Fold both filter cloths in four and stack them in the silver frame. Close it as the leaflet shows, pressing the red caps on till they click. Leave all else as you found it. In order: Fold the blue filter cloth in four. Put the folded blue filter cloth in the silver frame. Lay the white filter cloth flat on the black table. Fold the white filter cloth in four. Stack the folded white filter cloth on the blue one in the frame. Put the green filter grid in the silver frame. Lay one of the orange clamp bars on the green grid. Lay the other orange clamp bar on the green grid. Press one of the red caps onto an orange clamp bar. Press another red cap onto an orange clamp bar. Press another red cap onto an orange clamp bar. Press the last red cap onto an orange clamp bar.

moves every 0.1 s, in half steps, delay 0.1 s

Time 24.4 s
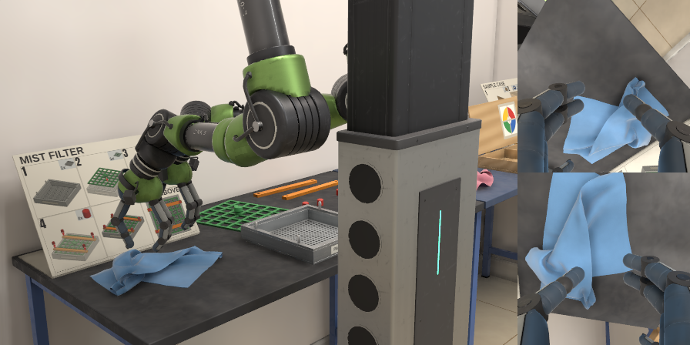C514 R447607587501600499590499456043t500469646i512530647m488530647e548540582 L439606551500600500401500517044t500531646i512470647m488470647e508536481

R462488500501480501500 L520490505500494500500
hold
R501498499
hold
R503498500499500501500
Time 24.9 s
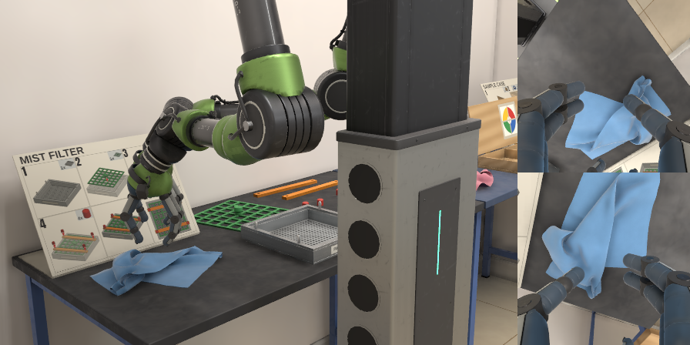C514 R438605587501600500596499471043t500469646i512530647m488530647e540538583 L442604552500600500401500512044t500531646i512470647m488470647e506535478

L503498500
hold
hold
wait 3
R506498500 L506500500
hold
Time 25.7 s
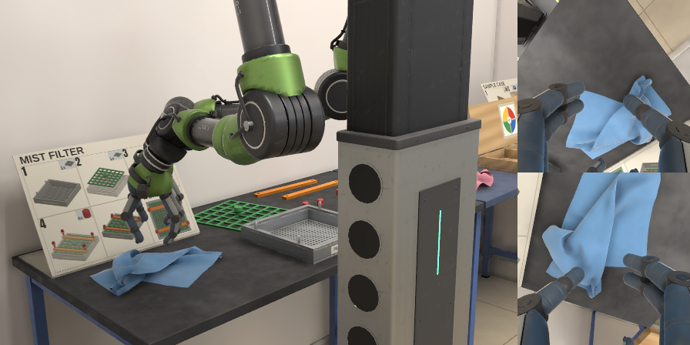C514 R438605587501600499596499471043t500469646i512530647m488530647e541538583 L443604552500600500401500512044t500531646i512470647m488470647e506535478

hold
hold
R501500499 B500499500
B499490500
B498476499
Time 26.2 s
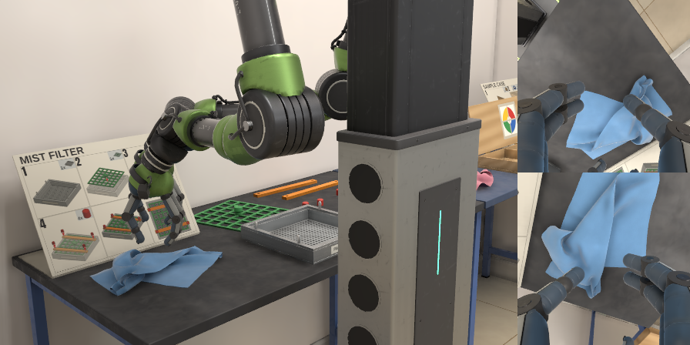C514 R439605587501600499596499471043t500469646i512530647m488530647e541538583 L443604552500600500401500512044t500531646i512470647m488470647e506535478

B498463499
L512494508 B498459498
B497464498
B498479499
hold
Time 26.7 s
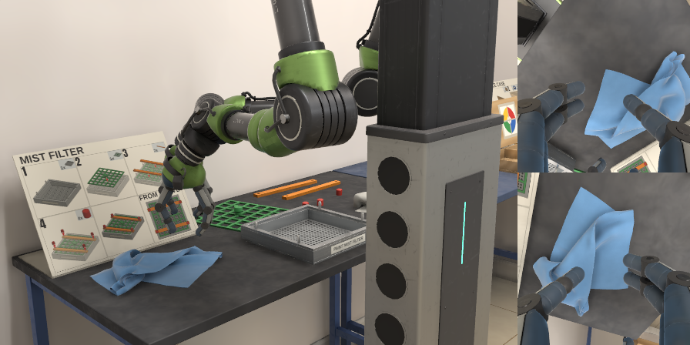C514 R455604601500600499595500470043t500469646i512530647m488530647e555538594 L459604566499600499401500513044t500531646i512470647m488470647e519535489

hold
hold
hold
hold
hold
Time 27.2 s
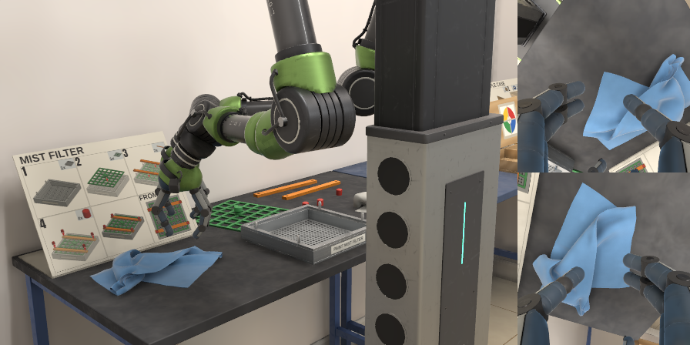C514 R452605598501600500595499470043t500469646i512530647m488530647e555538595 L456605563501600500401501513044t500531646i512470647m488470647e520535490

hold
hold
hold
hold
hold
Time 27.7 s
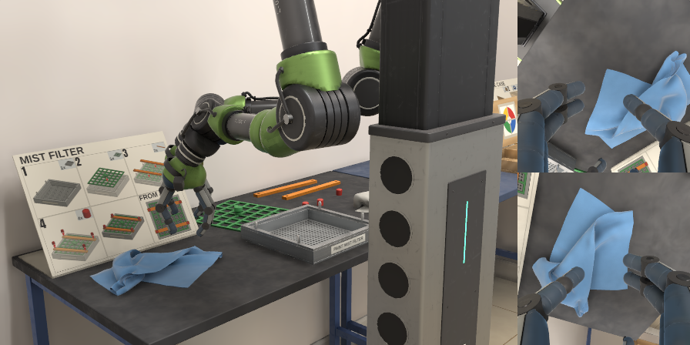C514 R454605600501600499595499470043t500469646i512530647m488530647e556538595 L458604565500600500401500513044t500531646i512470647m488470647e520535490

Rt500501500i500499500m500499500 Lt500499500i500502500m500501500
R504514523500508500500t500509500i500491500m500491500 L500514506t500490500i500506500m500509500
R502540554500518500500t500504499i500497499m500497499 L491540513t500489500m500511500
R499562581501528501500t500512497i500491498m500491498 L482564519t500494500i500506500m500505500
R496570592501532501500t500505500i500495500m500495500 L478574521t500496500i500506500m500505500
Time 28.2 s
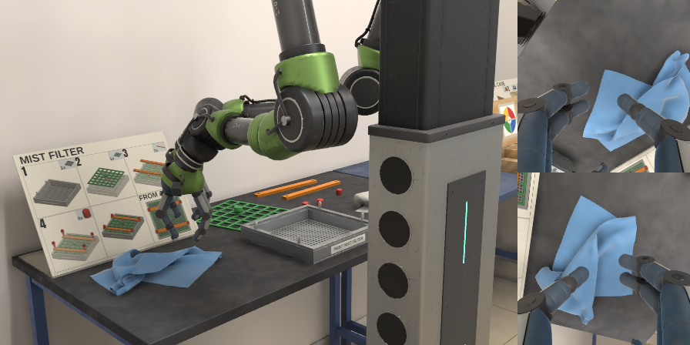C514 R453609605501600499593499464033t500475645i512525646m488525646e555538595 L457608566500600500401500513029t500523646i512475647m488478647e520536491

R496572584501530501500t500503501i500497501m500497501 L479576519t500497499i500503499m500502499
R498570569501524501500t500500501i500497501m500498501 L485576513t500490497i500506498m500507498
R502568545501516501500t500506498i500495499m500496499 L492576509t500496499i500503499m500503499
R502568521t500515494i500489496m500489496 L499574504t500501501i500501501m500500501
R503556506t500503499i500497499m500497499 L501558501
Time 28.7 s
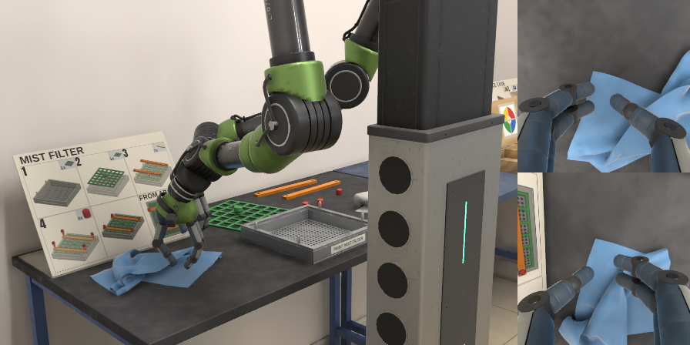C514 R452625621501600500585499447019t500482644i512518646m488519646e546535600 L453626569500600499401500513016t500516644i512482646m488483646e515539500

R503536500t500505499i500495499m500495499 L503536500
R501518499t500491504i500505503m500505503 L501518499
R501510499i500505502m500504502 L503510500t500501500
R501510499 L503506500
R503510500t500499501i500500501m500500501 L503506500t500498500i500502500m500502500
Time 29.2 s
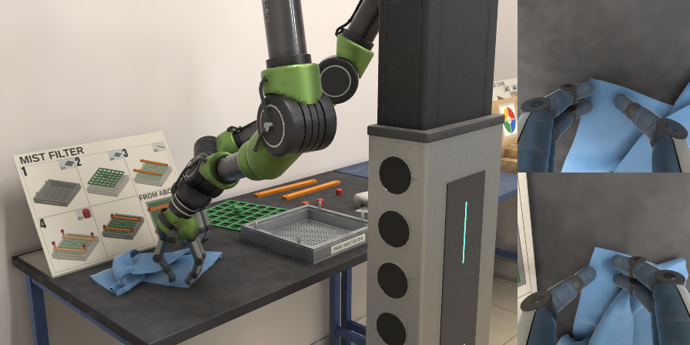C514 R452632621500600500585500447019t500482645i512518646m488518646e541532601 L453633569500600500401500513022t500520646i512481647m488481647e513540503

R503508500t500505500i500495500m500496500 L501506499t500494500i500506500m500506500
Rm500495500
Rt500505500i500494500m500494500 Lt500494500i500506500m500506500
Rt500505500i500495500m500495500 L503500500t500494500i500506500m500506500
Rt500505500i500495500m500495500 L503502500t500494500i500506500m500506500
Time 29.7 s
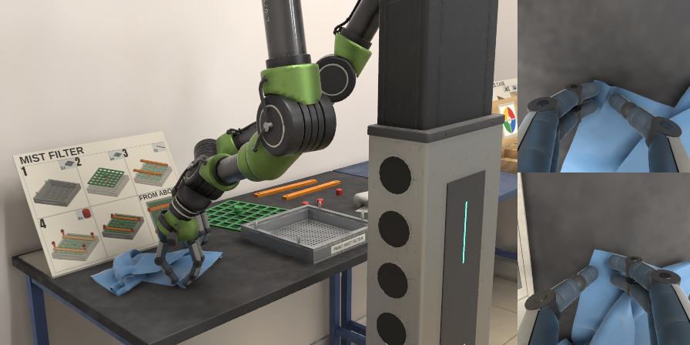C514 R453634621500600500585500447010t500486645i512513647m488513647e539531601 L453634569500600500401500513009t500513646i512487647m488487647e513540503

Rt500505500i500494500m500494500 L503504500t500494500i500506500m500506500
Rt500505500i500494500m500495500 L501506499t500494500i500506500m500506500
R501502499t500505500i500495500m500494500 Lt500495500i500506500m500506500
R500506500t500504498i500496498m500496498 Lt500499500i500506500m500506500
R500510500t500512495i500491496m500491496 Li500507499m500507499
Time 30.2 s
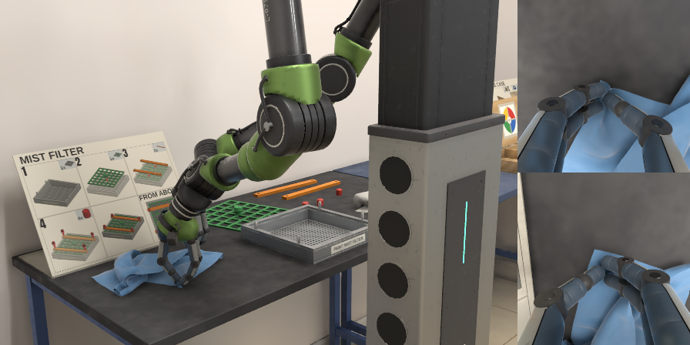C514 R453634621500600500585500447000t500493645i512505647m488506647e539531601 L452634570500600500401500513000t500507646i512494648m488493648e513540503

R500510500t500519489i500485492m500485492 Lt500491496i500507497m500507497
R503510500t500521487i500482491m500483491 Lt500481491i500513493m500513493
L501506499t500473485i500519489m500519489
Rt500518489 Lt500473484i500520489m500520489
Rt500517490i500486493
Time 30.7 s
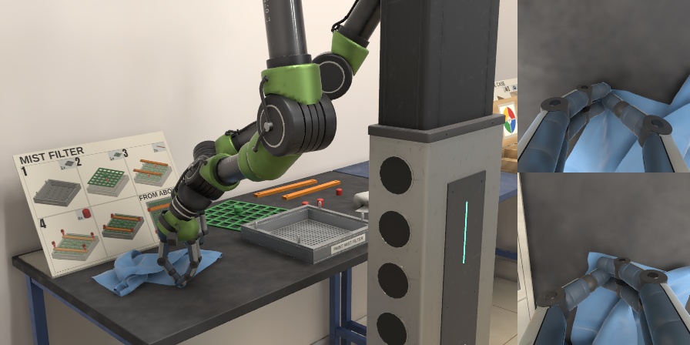C514 R452635621500600500585500447000t500499642i512501644m488502644e537530601 L453634570500600500401500513000t500506646i512497646m488495647e513540503

hold
Lm500519490
hold
Lt500476486
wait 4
R506484497500502500500 L503484500
R506460497 L501462501
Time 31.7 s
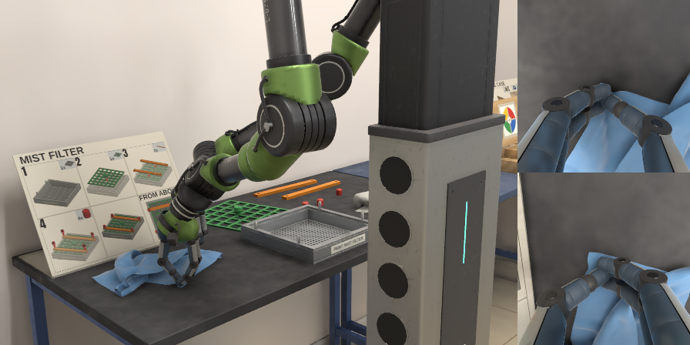C514 R452635621500600500585500447000t500499642i512501644m488502644e537530601 L453634570500600500401500513000t500505645i512499646m488496647e513540503

R505438494 L502444504
R505434494 L503442503
R507454495 L504460498
L503480500
R503494500
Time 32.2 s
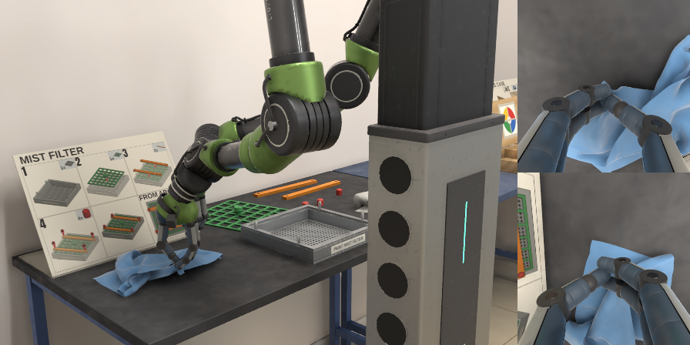C514 R453624620500600500584500446000t500499642i512501645m488502644e547535600 L453624570500600500401500513000t500505645i512499646m488496647e515539500

hold
Rt500512494i500489495m500489495
Rt500506497i500495498m500495498
Rt500499500i500499500m500499500
Rt500497501i500502501m500502501
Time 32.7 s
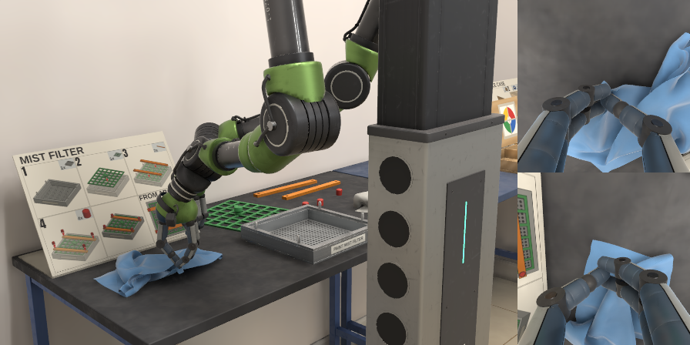C514 R453624620500600500584500446000t500498643i512502645m488502645e547535600 L452624570500600500401500513000t500505645i512499646m488496647e515539500

hold
hold
hold
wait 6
R503502500500510500500t500499500i500502500m500501500
R504504498500522500500t500492501i500508501m500507501
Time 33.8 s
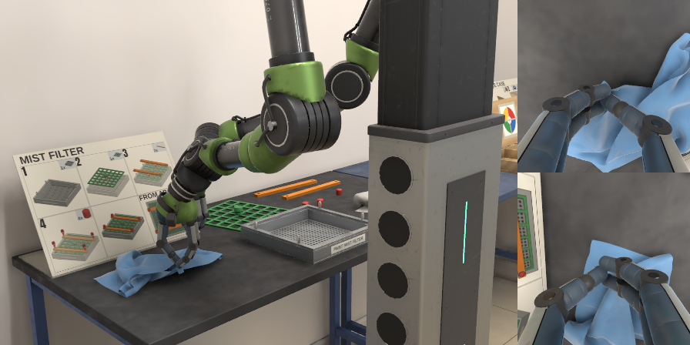C514 R453624620500600500584500446000t500495644i512503646m488504646e547535600 L453624570500600500401500513000t500505645i512499646m488496647e515539500

R506506497500532500500t500485501i500515501m500514501
R507506498500534500500t500484502i500516501m500516501
R507506498500534500500t500489501
R507504498500532500500m500506500
R504502498500522500500i500502500
